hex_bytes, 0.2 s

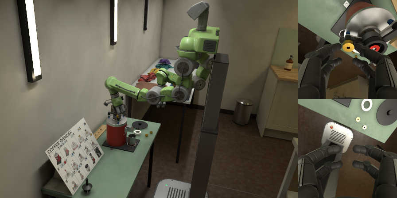R 131 791 1689, 0 100 0, -17 0 99, 20, tips 19 -18 131, 18 18 130, -18 18 130, -18 -18 130. L -147 816 1580, 25 96 12, -45 0 90, 26, tips 19 21 146, 18 -20 146, -18 -20 146, -18 20 146. Base. Camera 1811, 3 40 92, 100 -7 0

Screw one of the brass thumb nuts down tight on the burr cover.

7FE7FB7FF800800800D728008008008008008008008008008008008008057FD8007EA8007B8D2580B8107F78008348018008408028007CF7FD800800800
